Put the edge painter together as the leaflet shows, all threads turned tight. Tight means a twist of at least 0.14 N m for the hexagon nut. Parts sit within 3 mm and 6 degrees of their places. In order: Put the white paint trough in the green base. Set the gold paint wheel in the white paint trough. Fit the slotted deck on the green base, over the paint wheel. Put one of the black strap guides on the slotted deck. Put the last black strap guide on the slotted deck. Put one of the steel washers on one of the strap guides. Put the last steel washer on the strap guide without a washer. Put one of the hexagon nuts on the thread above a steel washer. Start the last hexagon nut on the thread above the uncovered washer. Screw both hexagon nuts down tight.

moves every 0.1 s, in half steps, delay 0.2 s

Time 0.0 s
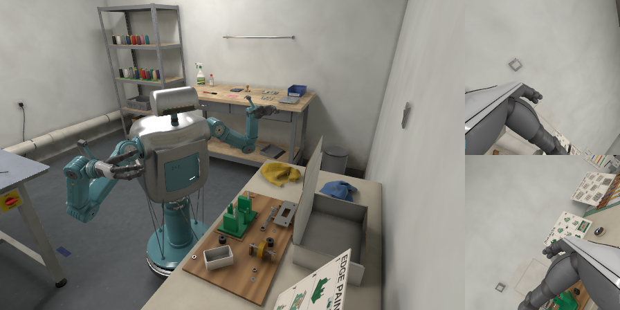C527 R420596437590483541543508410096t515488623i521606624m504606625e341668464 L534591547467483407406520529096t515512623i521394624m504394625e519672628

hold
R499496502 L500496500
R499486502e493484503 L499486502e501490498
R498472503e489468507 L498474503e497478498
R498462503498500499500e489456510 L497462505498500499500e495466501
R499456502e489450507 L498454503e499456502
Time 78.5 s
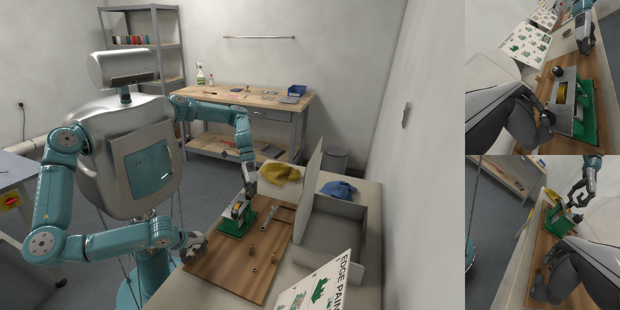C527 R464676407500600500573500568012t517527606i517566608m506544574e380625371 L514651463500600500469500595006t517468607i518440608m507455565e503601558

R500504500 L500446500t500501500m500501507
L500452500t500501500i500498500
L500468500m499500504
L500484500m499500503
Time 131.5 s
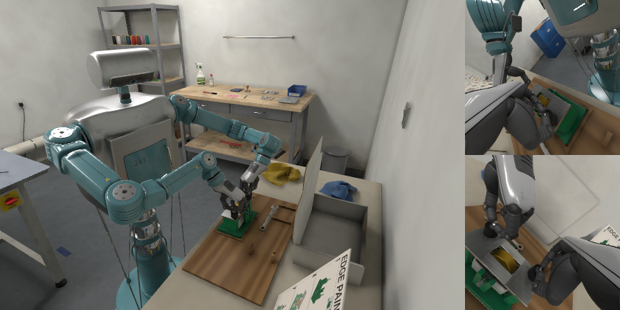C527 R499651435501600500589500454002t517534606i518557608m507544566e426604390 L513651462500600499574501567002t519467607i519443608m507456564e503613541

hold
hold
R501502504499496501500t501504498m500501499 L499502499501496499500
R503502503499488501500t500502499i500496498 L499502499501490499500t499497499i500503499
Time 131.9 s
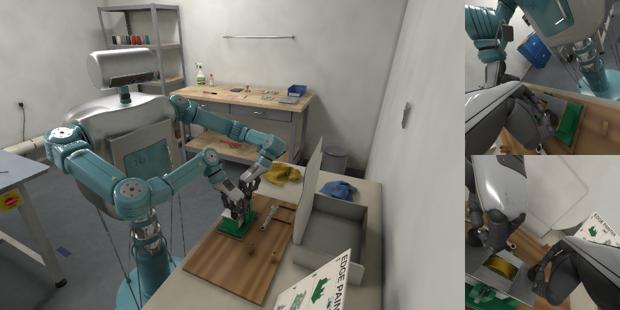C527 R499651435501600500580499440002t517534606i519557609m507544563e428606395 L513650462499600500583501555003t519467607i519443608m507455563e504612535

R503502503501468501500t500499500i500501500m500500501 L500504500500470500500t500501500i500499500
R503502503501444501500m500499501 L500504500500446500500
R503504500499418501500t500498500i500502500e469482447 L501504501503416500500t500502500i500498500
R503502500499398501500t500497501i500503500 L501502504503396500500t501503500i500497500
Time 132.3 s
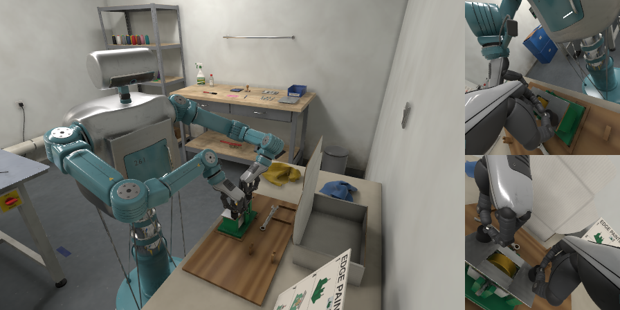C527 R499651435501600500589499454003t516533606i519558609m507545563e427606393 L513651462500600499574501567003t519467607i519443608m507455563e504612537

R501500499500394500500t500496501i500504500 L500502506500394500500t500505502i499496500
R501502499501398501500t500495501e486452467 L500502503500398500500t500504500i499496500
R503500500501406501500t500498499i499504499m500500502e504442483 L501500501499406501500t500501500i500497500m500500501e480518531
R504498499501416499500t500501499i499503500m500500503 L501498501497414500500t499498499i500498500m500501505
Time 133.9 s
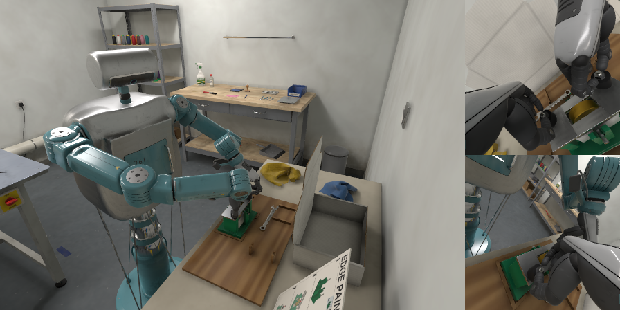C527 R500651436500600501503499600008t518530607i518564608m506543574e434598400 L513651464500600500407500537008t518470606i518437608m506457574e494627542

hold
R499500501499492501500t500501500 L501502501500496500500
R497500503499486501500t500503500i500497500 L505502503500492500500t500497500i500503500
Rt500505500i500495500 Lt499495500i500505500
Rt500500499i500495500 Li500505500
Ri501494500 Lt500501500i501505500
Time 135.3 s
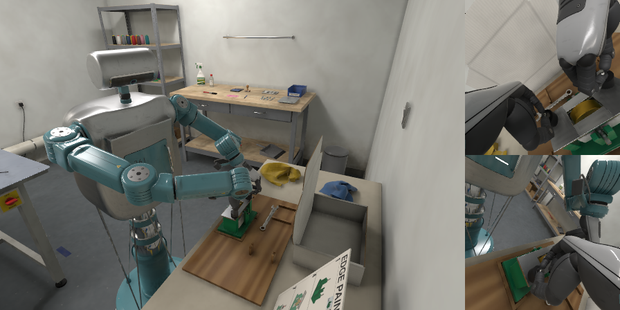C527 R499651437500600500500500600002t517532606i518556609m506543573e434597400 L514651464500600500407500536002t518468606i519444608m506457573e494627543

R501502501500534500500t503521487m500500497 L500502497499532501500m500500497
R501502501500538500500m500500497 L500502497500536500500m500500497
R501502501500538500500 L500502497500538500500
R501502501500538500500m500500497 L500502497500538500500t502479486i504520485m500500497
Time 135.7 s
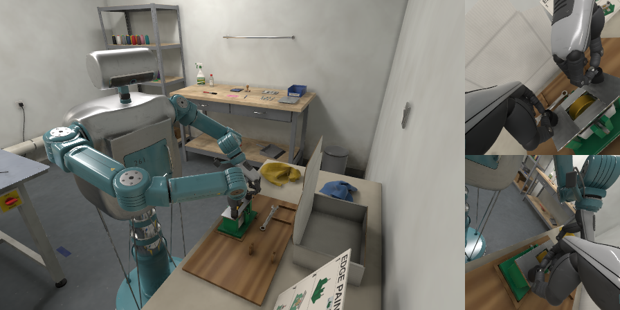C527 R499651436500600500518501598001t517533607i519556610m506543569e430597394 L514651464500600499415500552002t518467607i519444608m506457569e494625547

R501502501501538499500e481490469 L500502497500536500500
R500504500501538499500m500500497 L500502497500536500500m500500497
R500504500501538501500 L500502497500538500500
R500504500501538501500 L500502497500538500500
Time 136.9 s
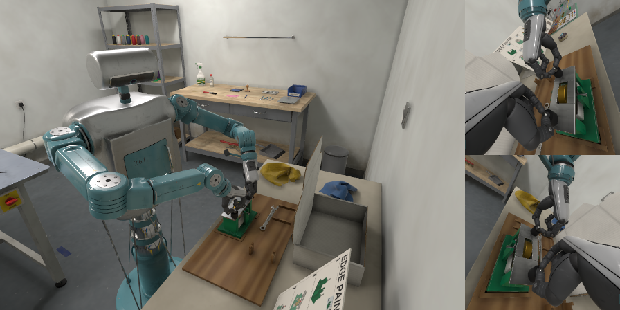C527 R499651436500600500585500552002t517533607i519556610m506544563e422592380 L514651463500600500479500598002t519467607i519444609m506456563e497616556

R500502500500524500500e507494505 L497502497500524500500
R500502500499530501500 L497502497500530500500
R500502500499538501500 L497502497501536501500
R500502500500542500500 L496502498503540500500
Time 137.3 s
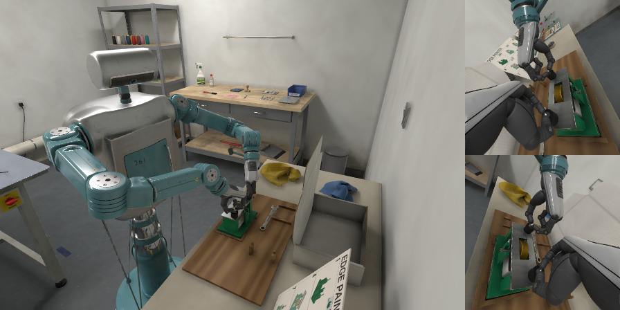C527 R499651436500600501593500536002t517533607i519556610m506544563e422591380 L514651463500600499496501600002t519467607i519444609m506456563e498615555

R500502500500542500500 L496502498501542499500
R500502500500542500500 L496502498500542500500
R500502500500542500500 L496502498500542500500
R500504500500542500500 L496502498500542500500
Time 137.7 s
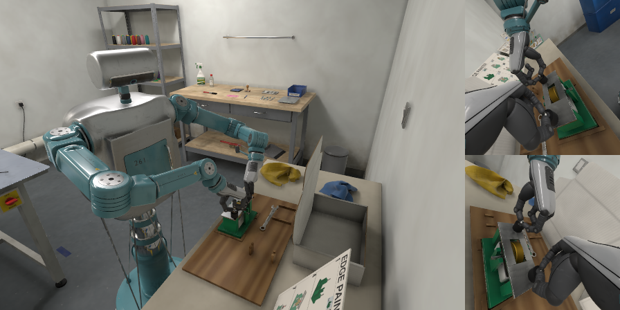C527 R499651436500600500600500509002t516533607i519556610m506544563e423592382 L514651462500600500523500597002t519467607i518444609m506456563e500614551

R500504500499540501500 L497502500500542500500
R500504500499534501500e516500521 L496504501500536500500
R500504500499528501500 L496504501501526501500
R499504499500516500500 L496504501503516500500
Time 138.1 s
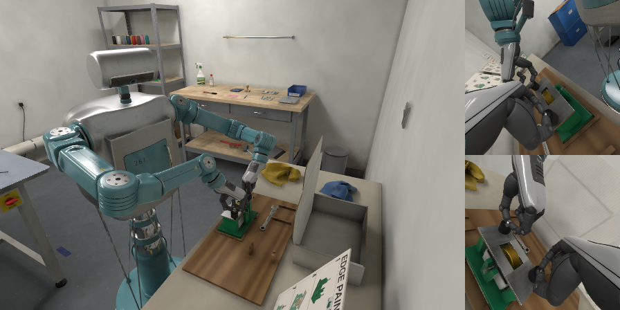C527 R499651436500600501598500480002t515533607i519556610m506544563e426594386 L514651462500600499551500586002t520467607i518444609m506456563e501614546

hold
hold
R500502500499502501500t506516491i503482487 L497502503t499483490i504516489
Rt502506497i501493496 Lt499494497i501506497
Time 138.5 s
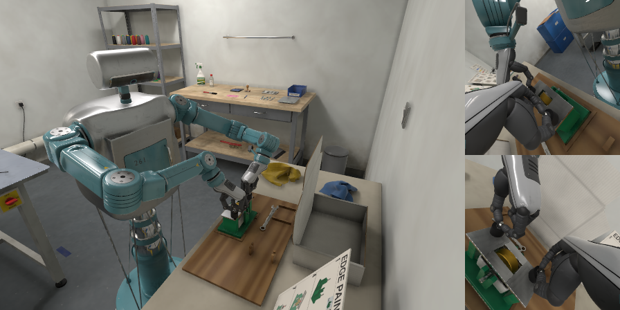C527 R499650436501600501595500469002t514533607i519557610m506544563e427593388 L514651462500600500561500579002t520467607i518444609m506456563e502614543

Rt500499500i500501500 Lt500501500i500499500
Rt500498500 L497500503t500502500
R499500499t500497500i500502500 Li500498500
R499498499t500497500i499503500 L500498500t501503500i500497500
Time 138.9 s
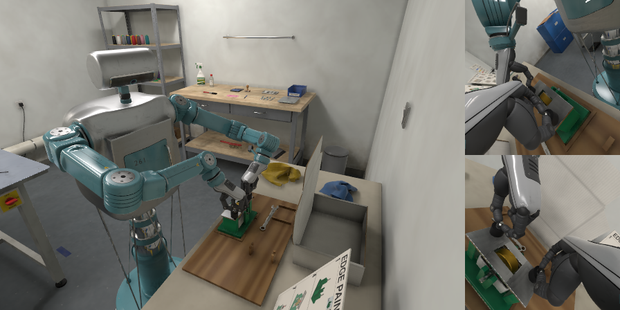C527 R499650436500600501595500468002t514533607i519557610m506544563e427593388 L514650462500600500561500579003t520467607i518444609m506456563e502614542

R501486499t500495500i499507499m500500502 L500488500t500505500i499492500m500500502
R500470497t501498500i499505499m500499504 L501470501t499501499i500495499m500501505
R494444490t502494501i499508498m500500506 L506444510t497505500i499493499m500501507
R484424479t502490500i499510499m500500506 L514424522t497509500i499490499m500501507
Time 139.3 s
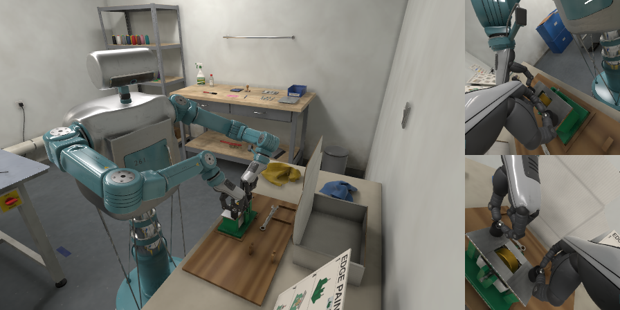C527 R499650435500600500595500468008t514529607i518561610m506544564e427593388 L513650462500600500562500579008t521471607i518439609m506456564e502613542

R474424462t500488502i498514498m500500506 L526424538t496514503i498486500m500500506
R466436450t500489503i498512501m500500505e464458454 L535436549t497510501i498488501e508462527
R471458459t500495501 L529458541
R482476473t500498499 L518476527
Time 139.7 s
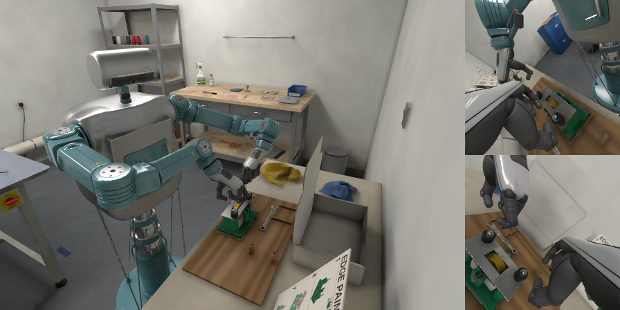C527 R496636431500600500595500468024t515519608i517572608m506544571e424586383 L516636467500600500562500579023t517480608i517428608m506457572e504608544

R491490487 L509490513m500500501
R496496493t500500499 L505496506
hold
hold
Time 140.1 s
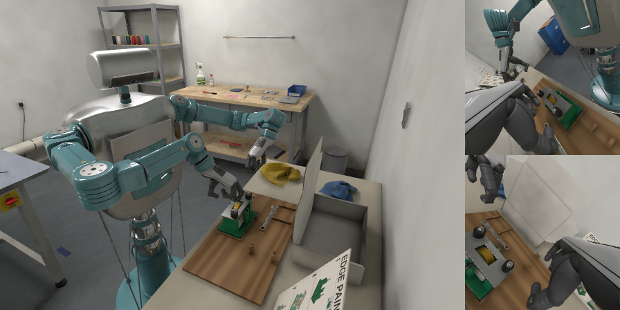C527 R491629424500600500595500468032t515514608i516580609m506544574e419582377 L521629473500600500561500579032t515485608i516421609m506457574e505603548

hold
hold
hold
hold
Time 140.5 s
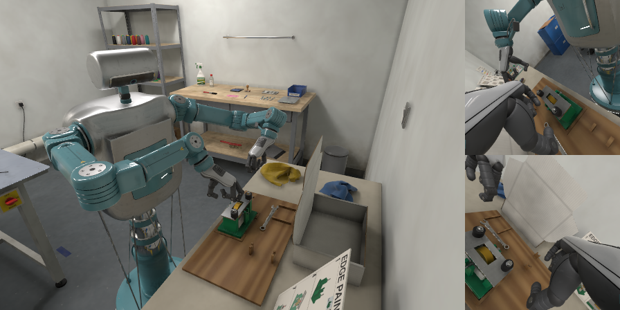C527 R491629424500600500595500468032t515514608i516580609m506544574e419582377 L521629474500600500561500579032t515485608i516421609m506457574e505603548

hold
hold
hold
hold
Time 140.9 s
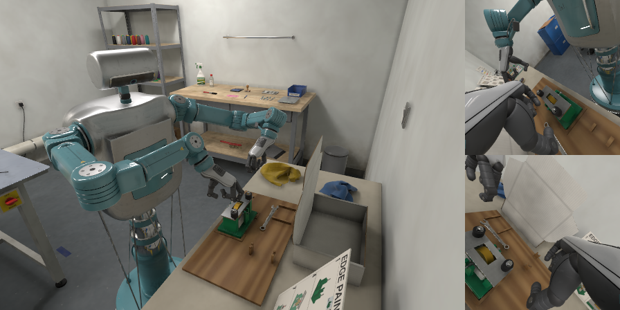C527 R491629424500600500595500468032t515514608i516580609m506544574e419582377 L521629474500600500561500579032t515485608i516421609m506457574e505603548

done
